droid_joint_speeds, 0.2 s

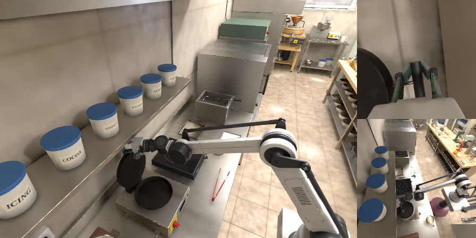R joints 1 38 115 67 22 24, 1016 75 1300, 93 33 -15, 15 1 99, 16. Torso joints 383. Camera 407 601 1976, 36 -75 -56, -90 -43 0

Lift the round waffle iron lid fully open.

[-0.01, 0.13, -0.06, 0.03, -0.04, -0.02, 0.94, 0.000]
